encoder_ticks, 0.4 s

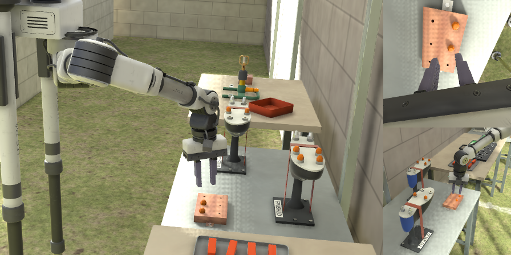R joints 71 107 -106 129 88 -64 -56, 625 -66 776, 9 0 -100, -91 -40 -8, 29. Torso joints 564. Base. Camera 694 -1419 1390, -8 94 -32, 99 10 5
2856,3260,837,3516,3054,1317,1405,29,564,0,0,2048

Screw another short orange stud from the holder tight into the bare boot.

2834,3236,815,3474,3092,1295,1281,29,564,0,0,2048
